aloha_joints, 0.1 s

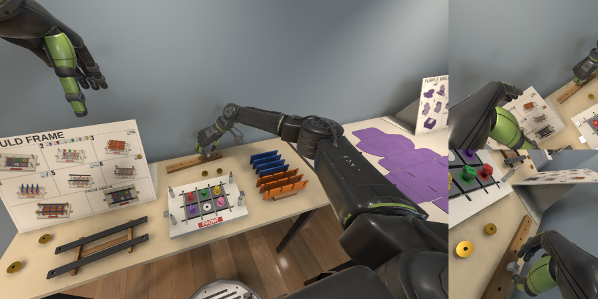R joints 84 27 -94 58 121 -54 -82, 623 -105 57, 29 2 -96, -9 100 -1, 31, tips 15 24 125, 23 70 125, 6 70 126, -10 40 66, -22 39 60. L joints 125 36 -77 100 90 -102 64, 443 128 424, 0 0 -100, -100 0 0, 96, tips 15 12 123, 21 -106 124, 4 -106 125, -13 -107 122, -28 -104 102. Torso joints 351. Base. Camera 103 -24 545, 70 -22 -68, -29 -96 0
[2.174, 0.631, -1.336, 1.748, 1.573, -1.784, 1.115, 1.00, 0.015, 0.012, 0.123, 0.021, -0.106, 0.124, 0.004, -0.106, 0.125, -0.013, -0.107, 0.122, -0.028, -0.104, 0.102, 1.462, 0.470, -1.640, 1.015, 2.107, -0.947, -1.436, 0.32, 0.015, 0.024, 0.125, 0.023, 0.070, 0.125, 0.006, 0.070, 0.126, -0.010, 0.040, 0.066, -0.022, 0.039, 0.060, 0.351, 0.000, 0.000, 0.000]

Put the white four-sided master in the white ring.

[2.173, 0.631, -1.336, 1.748, 1.573, -1.784, 1.115, 1.00, 0.015, 0.012, 0.123, 0.021, -0.106, 0.124, 0.004, -0.106, 0.125, -0.013, -0.107, 0.122, -0.028, -0.104, 0.102, 1.438, 0.463, -1.633, 0.999, 2.102, -0.937, -1.454, 0.32, 0.015, 0.024, 0.125, 0.023, 0.070, 0.125, 0.006, 0.070, 0.126, -0.010, 0.040, 0.066, -0.021, 0.039, 0.059, 0.351, 0.000, 0.000, 0.000]
